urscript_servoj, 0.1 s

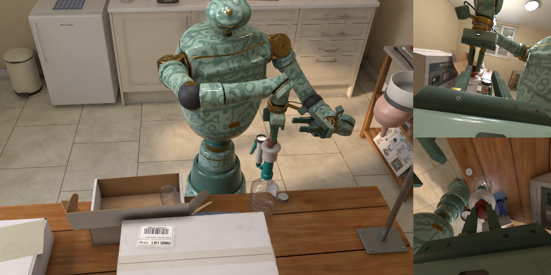R joints 108 14 -91 91 139 -112 52, 447 -19 388, 0 0 -100, 87 -49 0, 21. L joints 31 27 -18 95 158 -88 -45, 441 97 400, -12 -96 24, -99 13 0, 46. Torso joints 390. Base. Camera 1347 -737 1285, -70 35 -63, 44 90 1
servoj([1.8844, 0.2519, -1.5942, 1.5851, 2.4308, -1.9576, 0.9115]) # right
rq_move(206) # right
servoj([0.5399, 0.4650, -0.3075, 1.6562, 2.7633, -1.5398, -0.7904]) # left
rq_move(149) # left
set_torso([0.390])
set_base([0.000, 0.000, 0.0000])

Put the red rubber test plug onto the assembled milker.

servoj([1.8671, 0.2555, -1.5971, 1.5956, 2.4054, -1.9436, 0.9096]) # right
rq_move(216) # right
